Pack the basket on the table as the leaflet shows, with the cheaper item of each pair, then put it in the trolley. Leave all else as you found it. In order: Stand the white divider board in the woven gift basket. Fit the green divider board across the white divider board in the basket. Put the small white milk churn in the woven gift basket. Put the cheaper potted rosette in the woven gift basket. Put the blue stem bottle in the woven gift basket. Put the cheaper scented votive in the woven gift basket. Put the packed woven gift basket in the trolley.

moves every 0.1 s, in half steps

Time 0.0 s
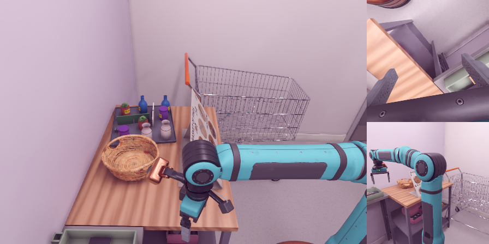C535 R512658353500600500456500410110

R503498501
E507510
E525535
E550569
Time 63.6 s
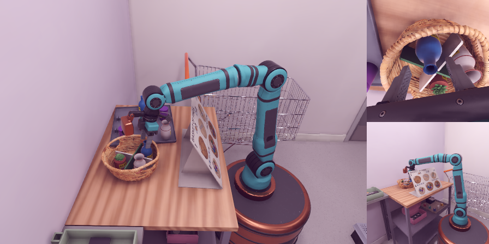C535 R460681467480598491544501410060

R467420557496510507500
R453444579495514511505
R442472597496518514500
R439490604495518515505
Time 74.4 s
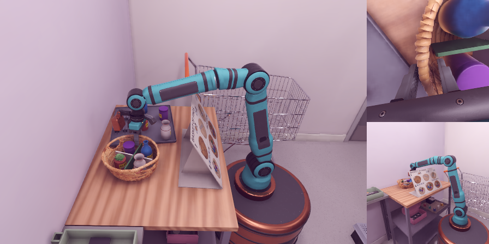C535 R449698484498599488483488402032

R502516498
hold
hold
R502496502500500500493
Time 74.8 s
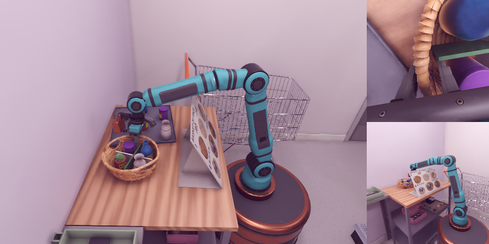C535 R449701484498599488483488402032

hold
R502496502500500500494
hold
R502498502500500500496
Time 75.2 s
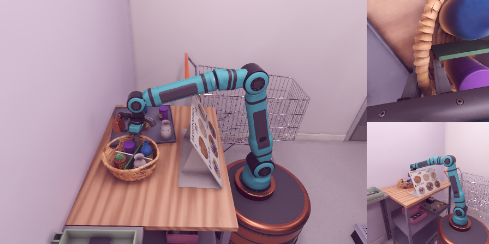C535 R449701484498599488483488402019

hold
R502498502498500500496
hold
R504496499500500500497
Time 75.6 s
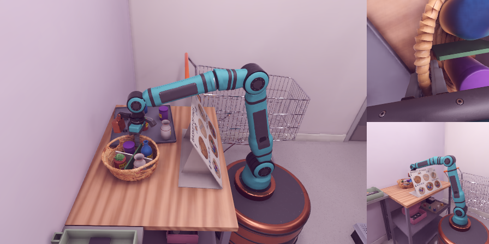C535 R449701484498599487483487402012

hold
R504496499500498500497
hold
R502496502500498500495
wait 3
R502486500
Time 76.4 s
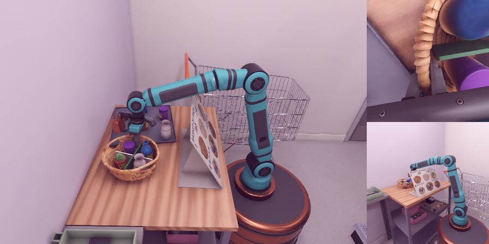C535 R449701484498599487483487402011

R504474499
R504452499
R504430499
R502398500
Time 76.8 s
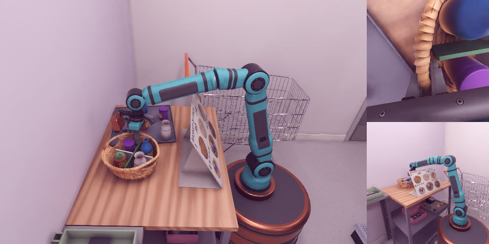C535 R449696484499600490484490402011

R502380500
R502370500
R504372501
R505374507496502501500
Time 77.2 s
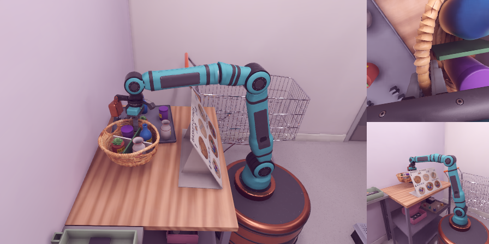C535 R449674484499599490484489402011

R511378518496504501500
R519390541496508503500
R527404564494510503500
R536428585494514501500
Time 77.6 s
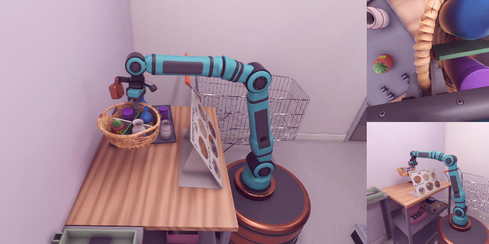C535 R452655491498599490480490403011

R540450598494514501500
R544468607496516501500
R546474610496516501500
R545478610496516501500
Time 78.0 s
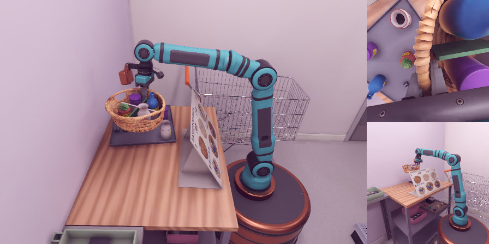C535 R459649509497599490471490405011

R544476610494516502500
R545478611494516502500
R546478611494516502500
R547478610496516501500
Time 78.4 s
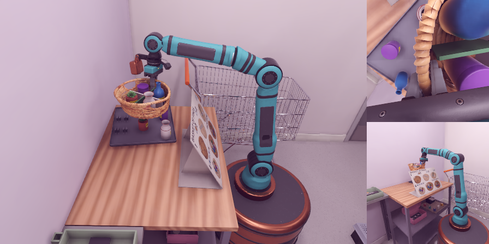C535 R467646529496599490461489408011

R548478610496516502500
R553480608496516502500
R555482606496518502500
R560482604496518502500
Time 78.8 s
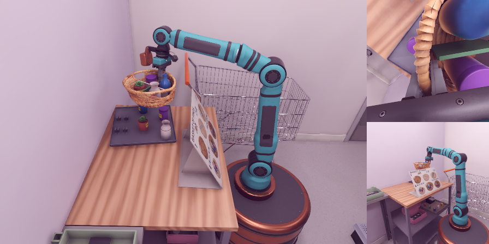C535 R476643549495599491452489413011

R563482602496518502500
R568484599495516503500
R570486598495518503500
R575488595497518502500
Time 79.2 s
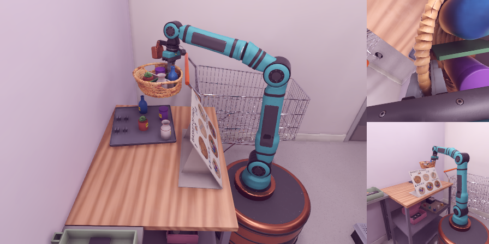C535 R487641567493599491443489419011

R577488592497518502500
R582492589497516502500
R586492585497518502500
R589492582497518503500
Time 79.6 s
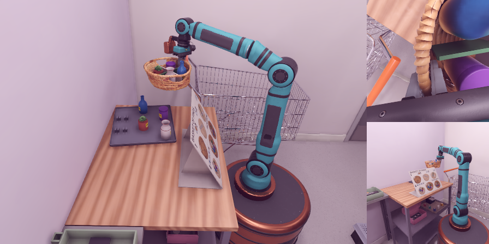C535 R502640584493599492434489426011

R591494579497518503500
R594494576497518503500
R596496574497518503500
R598498568497518503500
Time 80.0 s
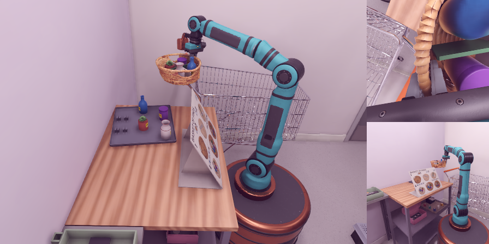C535 R518640598492599493426489434011

R600500565496516504500
R602500562497516503500
R601498563497518503500
R603500563498518503500
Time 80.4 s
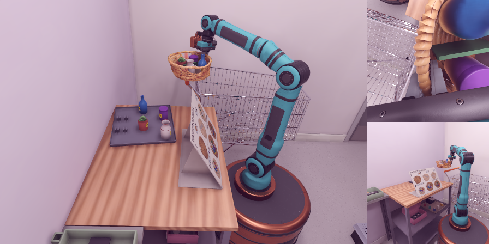C535 R534641609491599494420489441011

R602500564498518503500
R603500562498516503500
R601500562498518503500
R603500562498518503500
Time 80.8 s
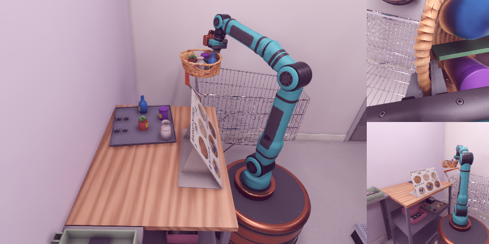C535 R555642622490599495413489451011

R602500563498518503500
R603500563498516504500
R602500564498516504500
R601500562498518504500
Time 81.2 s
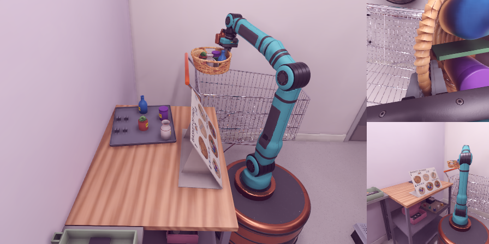C535 R574643633490599496409489461011

R601500563497518503500
R602500562497518503500
R602500565499516504500
R603500564499518504500
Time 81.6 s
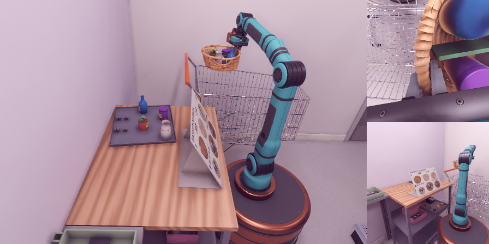C535 R592643645489599496405489472011

R602500562499518504500
R601500563499518504500
R603500561499516504500
R601504562499516504500
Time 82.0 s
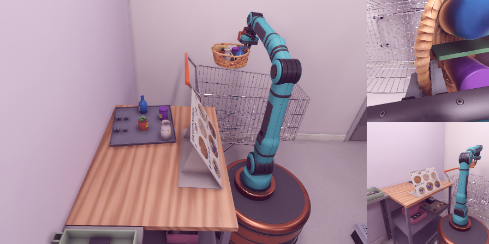C535 R610644656489599498402489482011

R601510561499516504500
R594530559499516504500
R586550553499514504500
R566576541500510504500
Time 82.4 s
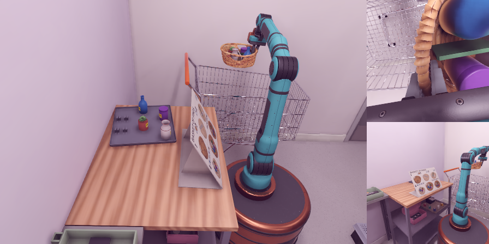C535 R628650667489599499401489493011

R544594526500506504500
R521606513
R508604504500502506500
R502584500
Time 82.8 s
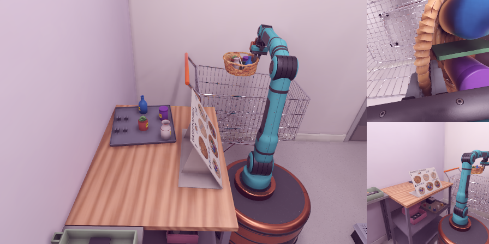C535 R634668671490599499401490496011

R500558496
R500528496
hold
hold
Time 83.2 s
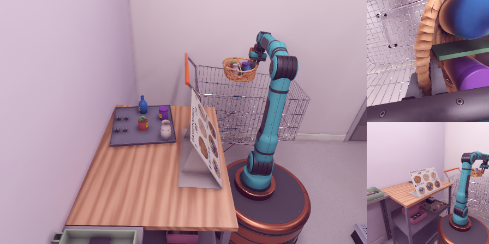C535 R634677671489599500401489496011

hold
R498492498500500508500
hold
R500500496498500510500
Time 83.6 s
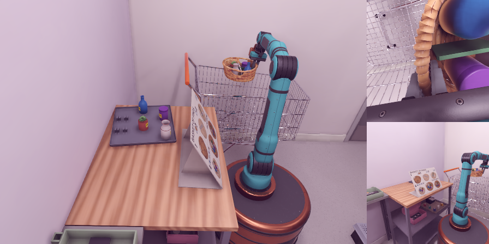C535 R634677671488599500401488496011

R500516492498500510500
R500542490498500510500
R500570490
R498594492
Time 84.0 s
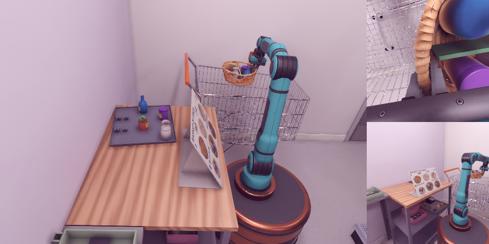C535 R634687670486599499401486496011

R498608494
R496614496
R496616496
R496618496
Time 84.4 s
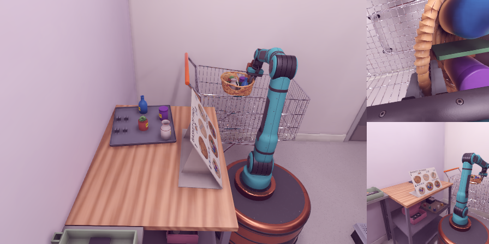C535 R633709670486599499401486497011

R496618496
R496616496
R496614496
R496616496
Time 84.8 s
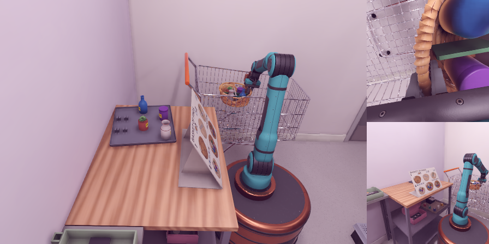C535 R633732670486599499401486497011

R496616496
R496618496
R496616496
R498616496
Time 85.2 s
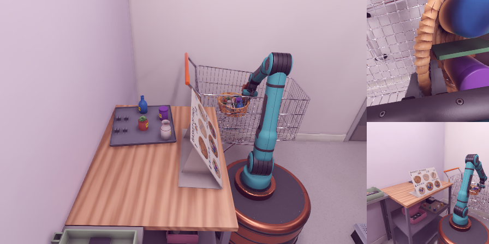C535 R632755670486599499401486497011

R498616496
R498614496
R496608496
R496592496
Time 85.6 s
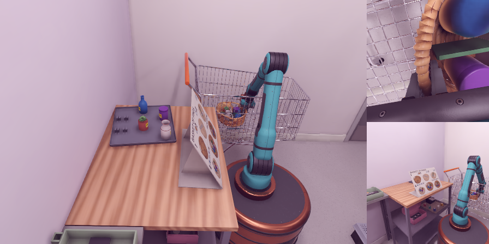C535 R632777670486599499401486497011

R496566498
R498538498
R498512498500500508500
R500498498
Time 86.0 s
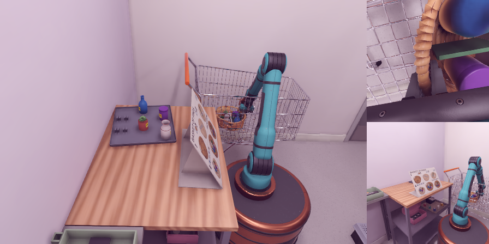C535 R631785670486599499401485496011

hold
R500492498
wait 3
R496492496
hold
